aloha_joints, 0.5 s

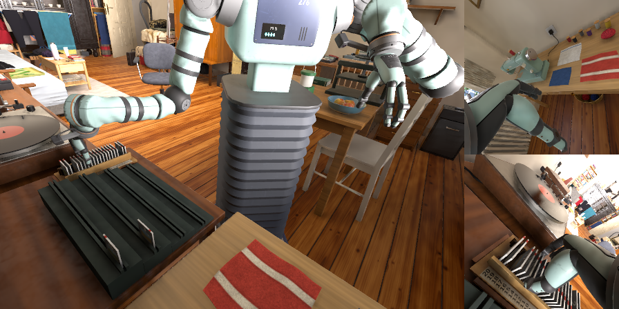R joints 1 12 45 96 18 -130 132, 177 -595 815, -2 0 -100, -73 -68 1, 31, tips 13 9 104, 13 68 105, 5 38 53. L joints 49 40 -41 136 94 -147 131, 389 113 1060, 0 0 -100, -100 0 0, 81, tips 13 10 103, 18 -89 104, 3 -90 105. Torso joints 329. Base. Camera 807 -256 1217, -84 15 -52, 13 99 7
[0.852, 0.689, -0.721, 2.368, 1.638, -2.569, 2.292, 1.00, 0.013, 0.010, 0.103, 0.018, -0.089, 0.104, 0.003, -0.090, 0.105, 0.010, 0.209, 0.777, 1.675, 0.321, -2.268, 2.310, 0.38, 0.013, 0.009, 0.104, 0.013, 0.068, 0.105, 0.005, 0.038, 0.053, 0.329, 0.000, 0.000, 0.000]

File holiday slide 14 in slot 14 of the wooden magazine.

[0.852, 0.689, -0.721, 2.368, 1.637, -2.569, 2.292, 1.00, 0.013, 0.010, 0.103, 0.018, -0.089, 0.104, 0.003, -0.090, 0.105, 0.026, 0.199, 0.800, 1.710, 0.324, -2.308, 2.296, 0.46, 0.013, 0.004, 0.104, 0.013, 0.073, 0.105, 0.006, 0.037, 0.054, 0.329, 0.000, 0.000, 0.000]
